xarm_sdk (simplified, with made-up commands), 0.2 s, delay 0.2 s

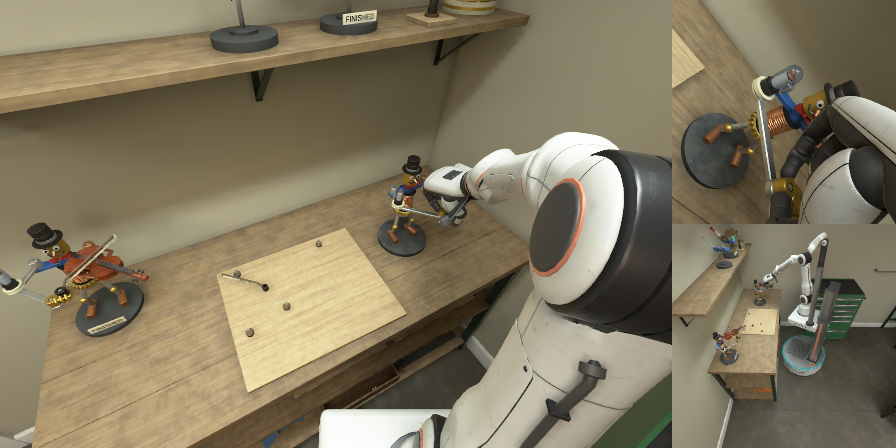R 639 -142 224, 20 -30 -93, 88 47 4, 7, tips 25 46 154, 25 83 157, 9 64 89, -15 61 80, -31 60 72. Base. Head 0 45. Camera 22 156 803, 71 0 -71, 0 -100 0
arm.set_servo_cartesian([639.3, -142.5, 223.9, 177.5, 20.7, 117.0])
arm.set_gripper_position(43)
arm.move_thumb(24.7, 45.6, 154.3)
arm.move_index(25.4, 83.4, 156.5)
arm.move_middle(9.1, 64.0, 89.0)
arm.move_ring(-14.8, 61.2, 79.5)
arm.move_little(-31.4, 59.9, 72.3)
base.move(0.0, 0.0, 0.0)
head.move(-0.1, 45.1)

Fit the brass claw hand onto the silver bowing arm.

arm.set_servo_cartesian([639.4, -142.5, 223.3, 177.6, 20.7, 117.0])
arm.set_gripper_position(113)
arm.move_thumb(24.2, 36.8, 154.9)
arm.move_index(23.9, 94.0, 156.2)
arm.move_middle(9.1, 63.0, 94.5)
arm.move_ring(-14.8, 60.7, 83.0)
arm.move_little(-31.4, 59.4, 75.3)
